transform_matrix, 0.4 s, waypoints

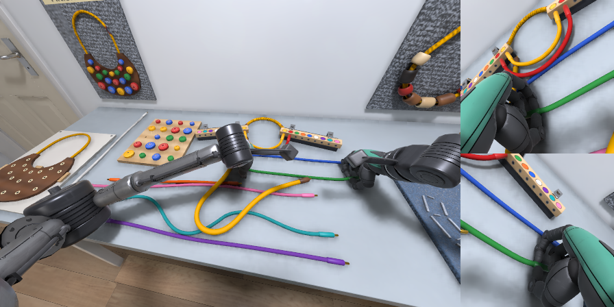R 540 -243 -6, 1 0 -100, 100 1 1, 0, tips 17 38 105, 22 56 106, 6 44 64, -10 41 57, -21 40 52. L 539 46 -6, 2 0 -100, -100 -4 -2, 0, tips 16 -37 104, 20 -56 106, 6 -44 63, -10 -41 56, -22 -41 51. Base. Head 10 27. Camera 215 16 380, 71 16 -69, 17 -98 -5
right matrix: -0.011 1.000 0.012 0.540 1.000 0.011 -0.001 -0.243 -0.001 0.012 -1.000 -0.006; gripper: 0.000; thumb: 0.017 0.038 0.105; index: 0.022 0.056 0.106; middle: 0.006 0.044 0.064; ring: -0.010 0.041 0.057; little: -0.021 0.040 0.052
left matrix: 0.039 -0.999 0.016 0.539 -0.999 -0.039 -0.001 0.046 0.001 -0.015 -1.000 -0.006; gripper: 0.000; thumb: 0.016 -0.037 0.104; index: 0.020 -0.056 0.106; middle: 0.006 -0.044 0.063; ring: -0.010 -0.041 0.056; little: -0.022 -0.041 0.051
base: 0.000 0.000 0.000
head: 0.178 0.474

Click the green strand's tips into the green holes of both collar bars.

right matrix: -0.014 1.000 0.002 0.540 1.000 0.014 -0.003 -0.241 -0.003 0.002 -1.000 -0.004; thumb: 0.021 0.060 0.090; index: 0.023 0.035 0.091; middle: 0.006 0.044 0.063; ring: -0.010 0.044 0.056; little: -0.021 0.041 0.051
left matrix: 0.052 -0.999 0.005 0.539 -0.999 -0.052 0.004 0.046 -0.004 -0.006 -1.000 -0.004; thumb: 0.021 -0.059 0.090; index: 0.024 -0.036 0.092; middle: 0.007 -0.045 0.063; ring: -0.011 -0.043 0.056; little: -0.021 -0.041 0.051
head: 0.179 0.475
